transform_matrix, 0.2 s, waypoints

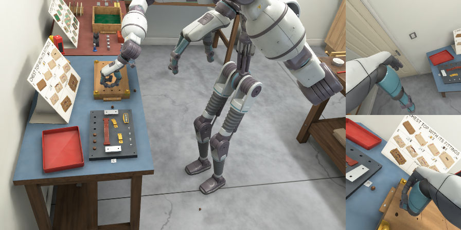R 657 -264 870, 0 0 -100, 95 -31 0, 0, tips 24 48 133, 28 65 136, 9 54 86. L 646 427 1415, 0 0 -100, -100 0 0, 119, tips 21 14 152, 30 -130 154, 6 -130 154. Base. Camera 1181 1108 1906, -45 -63 -64, -86 51 10
right matrix: 0.315 0.949 0.002 0.657 0.949 -0.315 0.001 -0.264 0.001 0.002 -1.000 0.870; gripper: 0.000; thumb: 0.024 0.048 0.133; index: 0.028 0.065 0.136; middle: 0.009 0.054 0.086
left matrix: -0.001 -1.000 -0.003 0.646 -1.000 0.001 -0.002 0.427 0.002 0.003 -1.000 1.415; gripper: 0.119; thumb: 0.021 0.014 0.152; index: 0.030 -0.130 0.154; middle: 0.006 -0.130 0.154
base: 0.000 0.000 0.000

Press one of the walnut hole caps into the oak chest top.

right matrix: 0.315 0.949 0.002 0.658 0.949 -0.315 0.001 -0.263 0.002 0.002 -1.000 0.883; thumb: 0.024 0.043 0.133; index: 0.027 0.071 0.136; middle: 0.009 0.054 0.089
left matrix: -0.001 -1.000 -0.003 0.646 -1.000 0.001 -0.001 0.428 0.001 0.003 -1.000 1.415
